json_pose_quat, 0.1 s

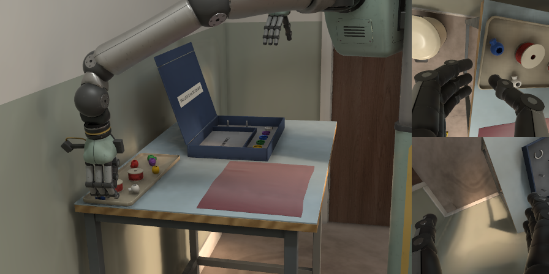R 514 -317 299, 0 0 -100, 0 100 0, 126, tips 0 -75 145, 23 74 147, 0 74 147, -23 74 147. L 435 693 52, 7 -19 -98, 37 -90 20, 23, tips 0 21 145, 23 -20 146, 0 -20 146, -23 -20 146. Base. Camera -499 1568 535, 57 -78 -28, -81 -58 -4
{"right": {"position": [0.514, -0.317, 0.299], "rotation": [0.001, 0.000, -1.000, 0.000], "gripper": 0.126, "thumb": [0.000, -0.075, 0.145], "index": [0.023, 0.074, 0.147], "middle": [0.000, 0.074, 0.147], "ring": [-0.023, 0.074, 0.147]}, "left": {"position": [0.435, 0.693, 0.052], "rotation": [0.102, 0.976, 0.193, 0.015], "gripper": 0.023, "thumb": [0.000, 0.021, 0.145], "index": [0.023, -0.020, 0.146], "middle": [0.000, -0.020, 0.146], "ring": [-0.023, -0.020, 0.146]}, "base": [0.000, 0.000, 0.000]}

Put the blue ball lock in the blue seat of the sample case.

{"right": {"rotation": [0.001, 0.000, -1.000, -0.001]}, "left": {"position": [0.445, 0.693, 0.068], "rotation": [0.070, 0.949, 0.308, 0.014], "gripper": 0.036, "thumb": [0.000, 0.028, 0.145], "index": [0.023, -0.026, 0.146], "middle": [0.000, -0.026, 0.146], "ring": [-0.023, -0.026, 0.146]}}
